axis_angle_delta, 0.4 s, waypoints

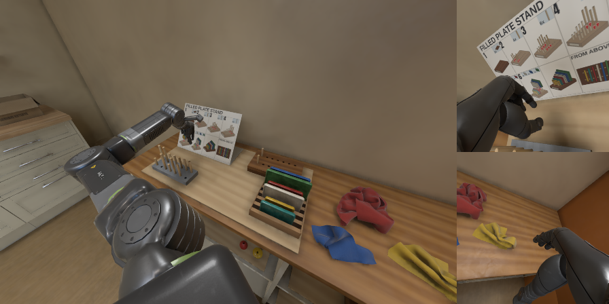R 501 -189 313, 0 0 -100, 100 0 0, 96, tips 15 -12 123, 21 106 124, 4 106 125, -13 107 122, -28 104 102. L 216 769 189, 2 4 -100, -57 -82 -4, 10, tips 15 -29 125, 15 -64 126, 6 -44 74, -10 -40 66, -21 -39 60. Base. Head 60 36. Camera 44 78 612, 40 70 -59, 86 -51 -2

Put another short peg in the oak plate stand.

right position: 0.0 0.0 0.0
left position: -14.0 6.4 0.5; rotation: 0.05 -0.05 1.00 10.1; gripper: 1.0; thumb: 0.0 0.0 0.0; index: 0.0 0.0 0.0; middle: 0.0 0.0 0.0; ring: 0.0 0.0 -0.1; little: 0.1 0.0 -0.1
base: 0.0 0.0 0.0
